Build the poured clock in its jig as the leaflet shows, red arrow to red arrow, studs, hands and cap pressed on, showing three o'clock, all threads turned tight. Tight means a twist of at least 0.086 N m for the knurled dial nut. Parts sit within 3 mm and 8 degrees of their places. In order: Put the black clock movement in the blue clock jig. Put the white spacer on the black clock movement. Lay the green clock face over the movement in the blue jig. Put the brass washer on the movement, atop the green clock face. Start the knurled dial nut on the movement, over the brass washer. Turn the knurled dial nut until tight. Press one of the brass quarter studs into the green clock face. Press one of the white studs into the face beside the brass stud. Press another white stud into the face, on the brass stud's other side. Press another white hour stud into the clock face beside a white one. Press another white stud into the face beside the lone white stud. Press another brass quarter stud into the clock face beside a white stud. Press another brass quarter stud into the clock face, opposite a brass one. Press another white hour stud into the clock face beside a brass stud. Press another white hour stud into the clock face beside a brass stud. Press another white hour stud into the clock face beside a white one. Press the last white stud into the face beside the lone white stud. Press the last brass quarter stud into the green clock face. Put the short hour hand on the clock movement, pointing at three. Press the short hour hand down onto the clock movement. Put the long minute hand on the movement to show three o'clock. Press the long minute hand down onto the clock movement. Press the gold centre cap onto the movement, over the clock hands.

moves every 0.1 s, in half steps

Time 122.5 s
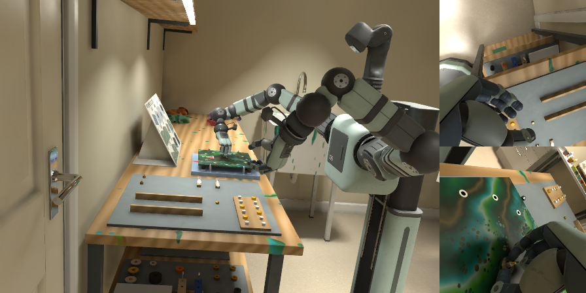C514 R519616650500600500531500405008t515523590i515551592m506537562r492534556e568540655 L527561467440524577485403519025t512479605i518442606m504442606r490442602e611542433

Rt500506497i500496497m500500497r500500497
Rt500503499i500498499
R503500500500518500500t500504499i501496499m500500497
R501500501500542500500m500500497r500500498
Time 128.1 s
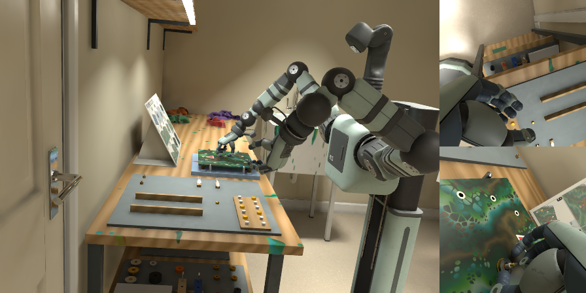C514 R519616651500600500409500459013t514521591i515558592m506537562r492534555e587516654 L527561467440524577485403519025t512479605i518442606m504442606r490442602e611542433

R501500499500386500500
R501500499500386500500
R504500498501386499500
R506502497501390499500t500501500i500498500
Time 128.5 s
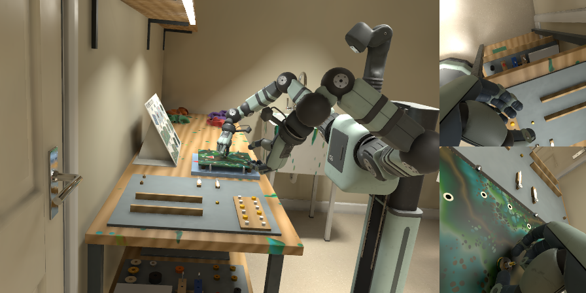C514 R519616651500600500473500404013t514521591i515558592m506537562r492534555e577528656 L527561467440524577485403519025t512479605i518442606m504442606r490442602e611542433

R506502497500410500500t500505500i500495500
R504502498500434500500i500495500
R504500498500464500500i500495500
Rt500497500i501495500
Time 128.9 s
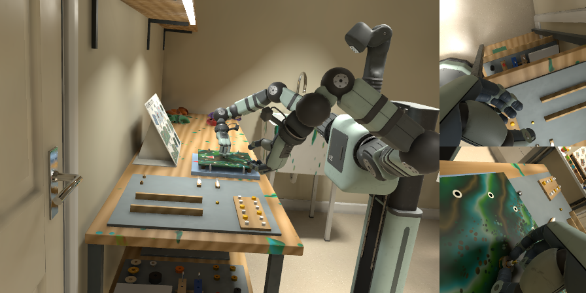C514 R519616651500600500524500403007t515525591i515553592m506537562r492534555e570538655 L527561467440524577485403519025t512479605i518442606m504442606r490442602e611542433

Rt499497500i500499500
R503500500501500499500t500501498i501497498m500500499
Rt500506498i501495497m500500497r500500498
Rt501508497i501493496
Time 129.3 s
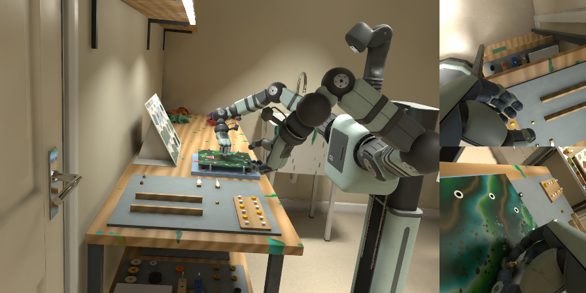C514 R519616651500600500525500403007t514524590i515551591m506537561r492534555e569538655 L527561467440524577485403519025t512479605i518442606m504442606r490442602e611542433

Rt500504498i500496498m500500497r500500497
Rt501506498i501494498m500500497
Rr500500498
Rt500507497i501493497m500500497r500500498
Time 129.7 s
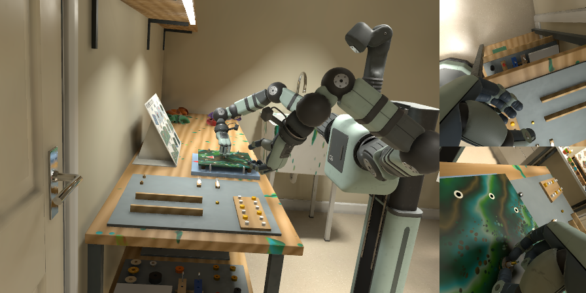C514 R519616651500600500525500403006t514525591i515551591m506537557r492534552e569538655 L527561467440524577485403519025t512479605i518442606m504442606r490442602e611542433

R503500500
Rt501508496i502492496m500500498r500500498
hold
Rm500501498r500501498
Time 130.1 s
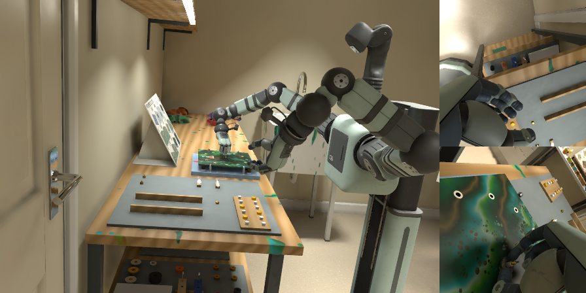C514 R519616651500600500525500403006t514525590i516551591m506537555r492534549e569538655 L527561467440524577485403519025t512479605i518442606m504442606r490442602e611542433

R504500501500510500500
R504498501499530501500
R501498501499556501500
R500498503500584500500i500492496m500500499r500501499
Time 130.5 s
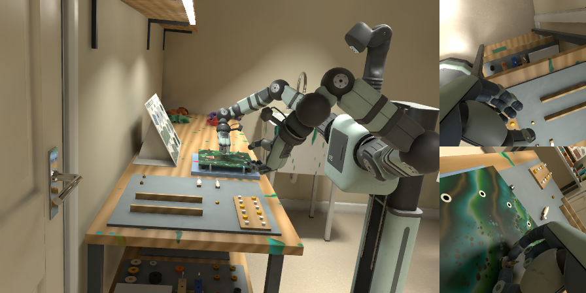C514 R519616651500600500502500400006t514525590i516551592m506538553r492535548e573534656 L527561467440524577485403519025t512479605i518442606m504442606r490442602e611542433

R502498504500600500500e551440506
R502496504499604501500
R502496504499604501500
R500498503500604500500
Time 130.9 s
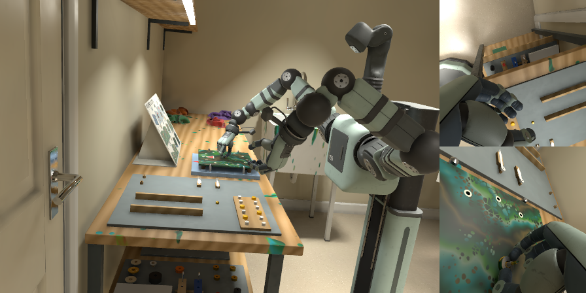C514 R519616651500600499431500428006t514525590i515551592m506538552r492536547e584521656 L527561467440524577485403519025t512479605i518442606m504442606r490442602e611542433

R500498503500604500500
R502498504501604501500
R502498504501604501500
R500498503500600500500
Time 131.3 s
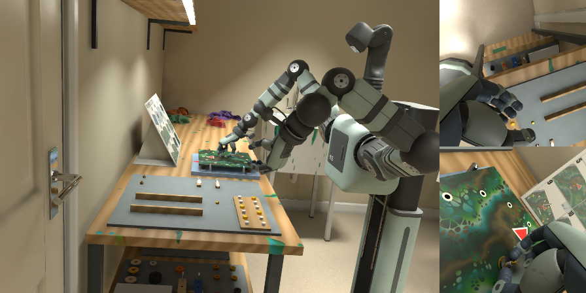C514 R520616652501600500400501499006t514525590i515551592m506538552r492536547e587512649 L527561467440524577485403519025t512479605i518442606m504442606r490442602e611542433

R501498501499598501500
R501498501499600501500
R501498501499602501500
R503498500500604500500
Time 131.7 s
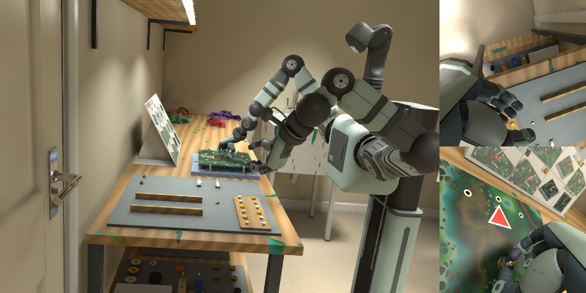C514 R520616652501600499426501567006t514525590i515551592m506538552r492536547e576509630 L527561467440524577485403519025t512479605i518442606m504442606r490442602e611542433

R503498500500604500500
R503500500499606501500
R501500499499608501500
R501500499500606500500
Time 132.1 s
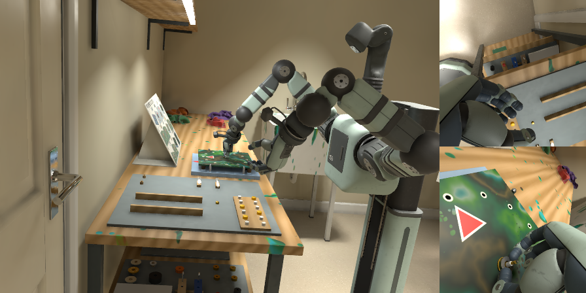C514 R520616652500600500497500600006t514525590i515551592m506538552r492536547e565515617 L527561467440524577485403519025t512479605i518442606m504442606r490442602e611542433

R503500497499606499500
R503500497497606500500
R501500499497606500500
R501500499497606500500
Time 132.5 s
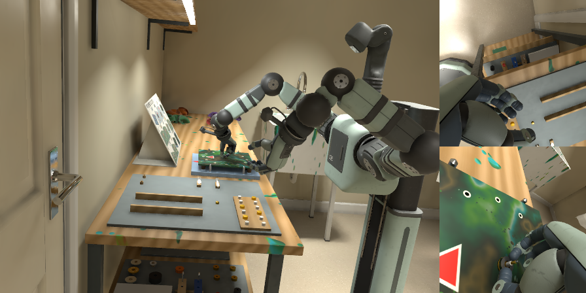C514 R521616651500600501569499572006t514525590i515551592m506538552r492536547e556529614 L527561467440524577485403519025t512479605i518442606m504442606r490442602e611542433

R500500497496598502500
R500500497496578502500
R499500499497554500500
R500500500497526500500
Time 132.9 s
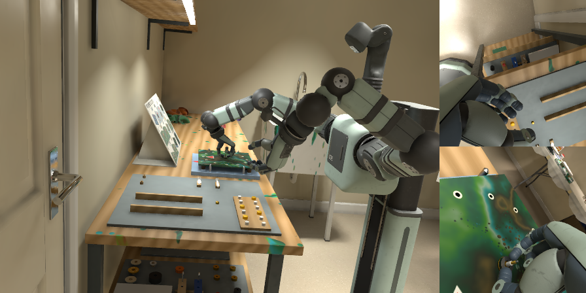C514 R520616651500600501598500521006t515525590i515551592m506538552r492536547e550544614 L527561467440524577485403519025t512479605i518442606m504442606r490442602e611542433

R501500501499508501500
R501500501
hold
Rt500505498i501495497
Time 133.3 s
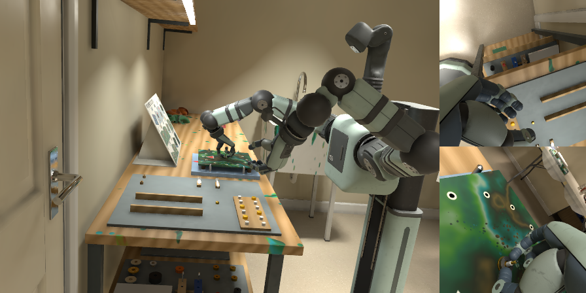C514 R520616651500600500599500517006t515525590i515551592m506538552r492536547e549544614 L527561467440524577485403519025t512479605i518442606m504442606r490442602e611542433

R501498501499502499500t500501500i500499500
Rt500499500i500501500
R501498501500496500500
R503498500501482501500t500498500i500501500
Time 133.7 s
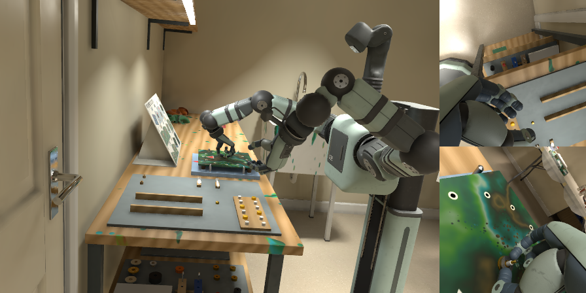C514 R520616651500600500598499519007t515525590i515552592m506538552r492536547e549545614 L527561467440524577485403519025t512479605i518442606m504442606r490442602e611542433

R504500501500464500500t500498500i500501500
R504500504500444500500t500496500i500504500
R505500507500418500500i500504500
R505498507500398500500t500498500i499504500m500500501r500500501
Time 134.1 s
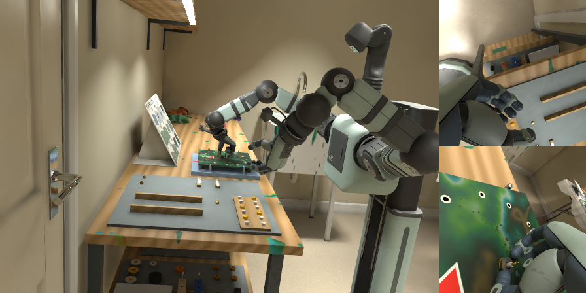C514 R520616651501600500576500565013t514521590i515556592m506538552r492536547e553535615 L527561467440524577485403519025t512479605i518442606m504442606r490442602e611542433

R502498504501388501500m500499505r500499504
R502498504501388501500t500501500r500498505e547426505
R502498504500388500500m500500505r500498505
R500498506500388500500m499500505r500499504
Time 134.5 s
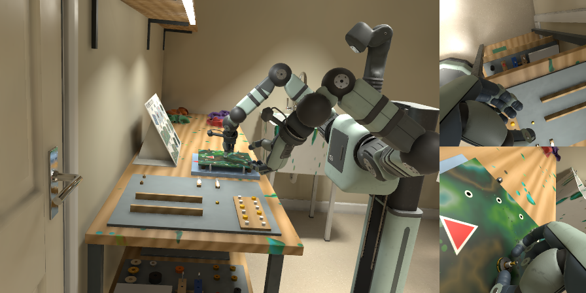C514 R520616652501600500500500600013t514522590i514557592m506537558r492534553e564518617 L527561466440524577485403519025t512479605i518442606m504442606r490442602e611542433

R499500504501388501500m499500505r500500503
R499500504501390501500
R499498504500394500500
R499498504500398500500
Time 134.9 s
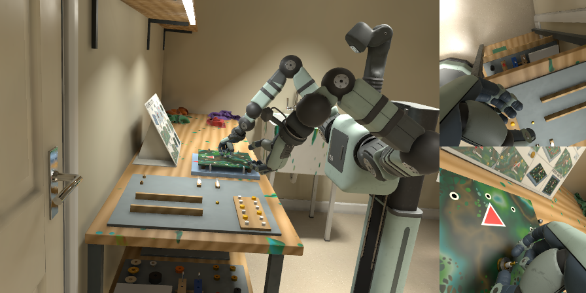C514 R520616652501600500427501568013t514522590i514558592m505537562r492534555e575509629 L527561467440524577485403519025t512479605i518442606m504442606r490442602e611542433

R500500506499400501500
R500500506500402500500
R499500504501398501500
R499500501500392500500
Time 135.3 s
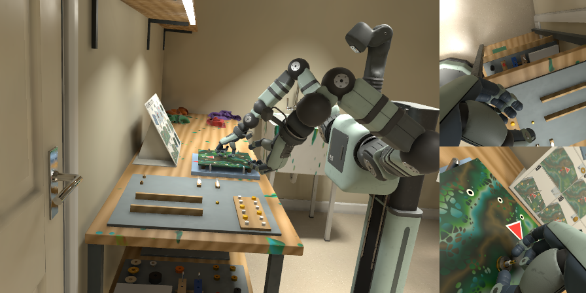C514 R519616652501600500400501498013t514522590i514558592m505537562r492534555e587511648 L527561467440524577485403519025t512479605i518442606m504442606r490442602e611542433

R500500500500388500500
R501500499500386500500
R501500499500388500500
R501500499500388500500
